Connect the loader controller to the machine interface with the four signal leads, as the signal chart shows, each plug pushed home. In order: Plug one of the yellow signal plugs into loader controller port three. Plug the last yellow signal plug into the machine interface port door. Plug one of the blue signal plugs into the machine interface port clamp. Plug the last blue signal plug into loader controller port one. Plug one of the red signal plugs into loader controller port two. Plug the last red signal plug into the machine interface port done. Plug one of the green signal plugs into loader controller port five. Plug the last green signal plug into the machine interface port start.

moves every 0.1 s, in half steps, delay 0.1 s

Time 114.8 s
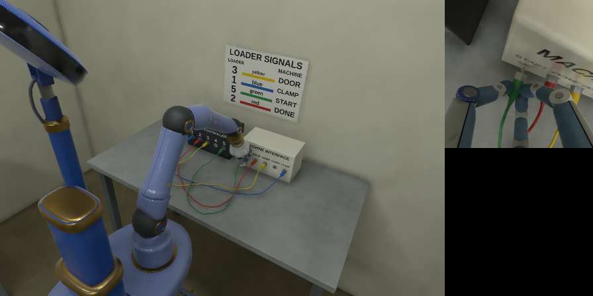C533 R529702529526590534579501439007t500482646i507506644m495507643e468607450

R506498510
R508498512t500523487i494484492m505484493
R509498513t500525485i491482490m509482490
R510498515t500527483i488481487m512481487
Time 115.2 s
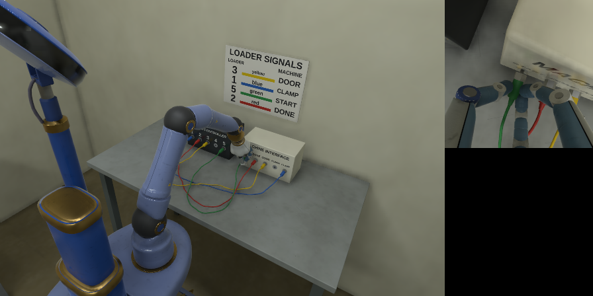C533 R530701531526590534578501438007t500482645i507506644m495507643e469608451

R509500513t500528482i485479484m515480484
R506500510
Ri486479484
R501498501
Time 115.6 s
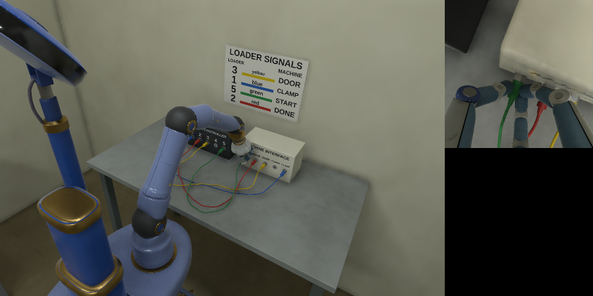C533 R531701532526591534579501438007t500483645i507506644m495507643e470609452

R499500496
R499500496
hold
Rt500526484i489480487m510481488
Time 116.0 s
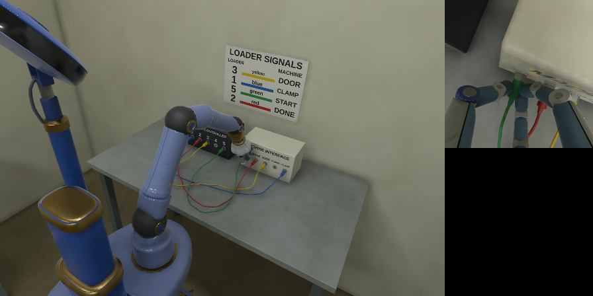C533 R531701532526590534579501438007t500482645i507505644m496507642e469608452

Rt500527484i487480486m511480487
Rt500522488i486487489m513487489
Rt500508497i496494497m504494497
R497498497t500499500i501500500m499500500
R495496491t500499500i501501500m499500500
R491490484t500499500i502501500m498500500
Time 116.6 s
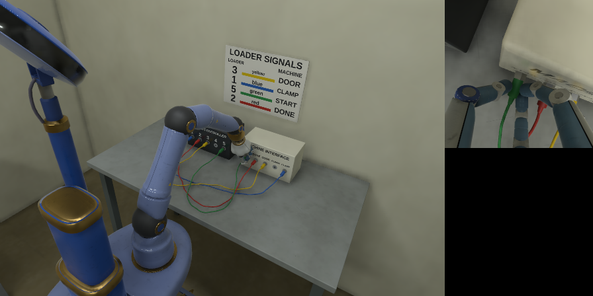C533 R531701531526590534578501438010t500480646i509506645m495508643e469608452

R487480479t500499499i502501499m498501499
R486470475i501501500m499500500
R478454463496496501500t500492500i511506501m488505502
R470442449494494503500t500486501i516509502m481508503
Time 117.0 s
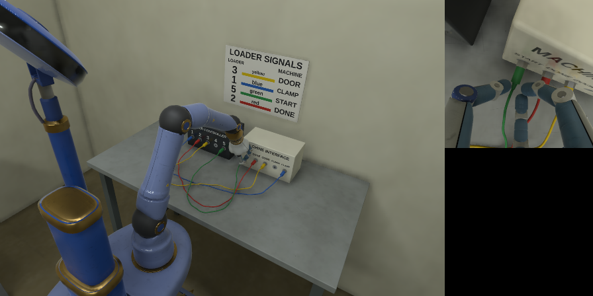C533 R528697527526590534579501438013t500479645i510507644m493508643e466606447

R463434437493494504500t500485501i518510502m479509503
R457434431494494505500t500491501i513507501m485506502
R456436427494492505500t500498500
R455440425491492505500
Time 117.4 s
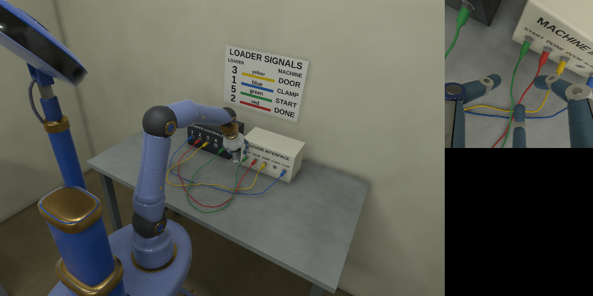C533 R520683514523592532581500442051t500464647i528517646m472517646e457601435

R457446428491492505500t500501500m498501500
R464454441493494504500
R478472463
hold
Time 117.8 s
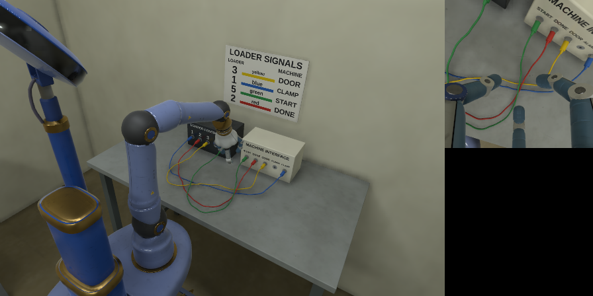C533 R511672500519594530584500446054t500465647i530518646m470518646e447598422

R501498499
hold
hold
hold
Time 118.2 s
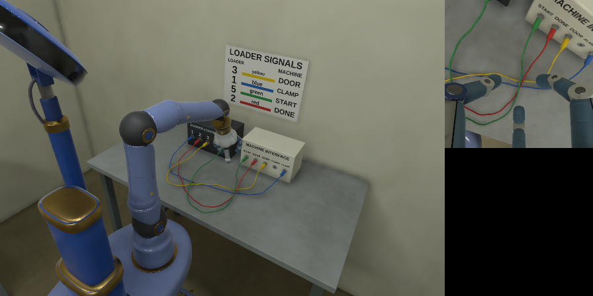C533 R511672500519594529584500446054t500465647i530518646m469518646e446598421

hold
hold
hold
hold
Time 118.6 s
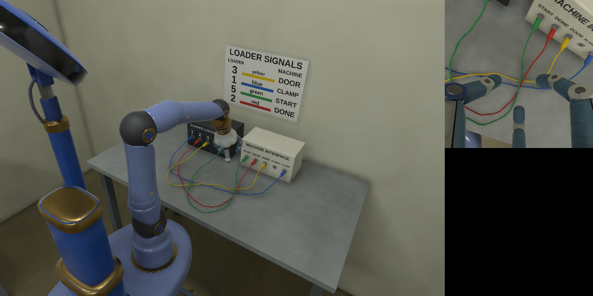C533 R511672500519594529584500446054t500465647i530518646m469518646e446598421

hold
hold
hold
hold
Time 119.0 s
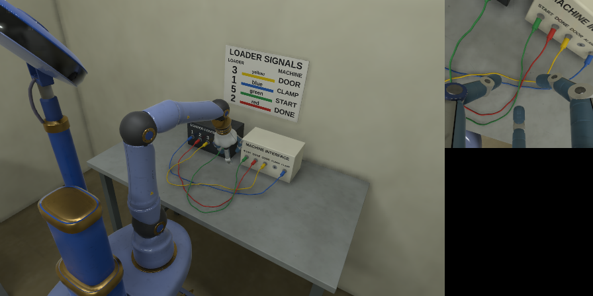C533 R511672500519594529584500446054t500465647i530518646m469518646e446598421

done
